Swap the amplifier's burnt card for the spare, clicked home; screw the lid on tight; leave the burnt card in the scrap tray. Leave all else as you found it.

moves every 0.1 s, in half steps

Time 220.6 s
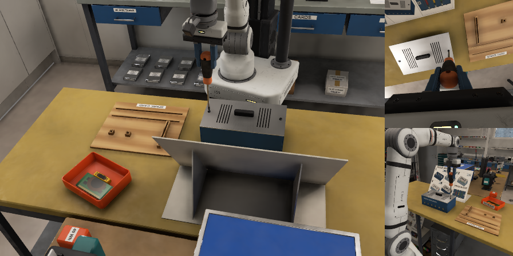C542 R501638476500600500403500525031e526583566

R500500500501378502500
R500500500501378502500
R500498500501376502500
R500500500500376500500
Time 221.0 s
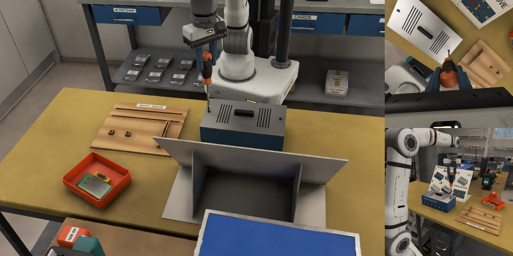C542 R501638476499600500420499441031e526583566

R500500500500376500500
R500500500501376502500
R500498500501378502500
R500498500500378500500
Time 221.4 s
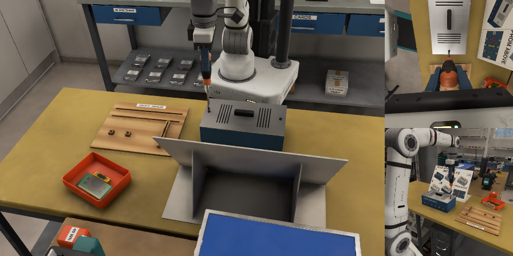C542 R501638476499600500496500400031e526583566

R500500500500376500500
R500502500500384500500
R500506500501426502500
R500510500500480500500
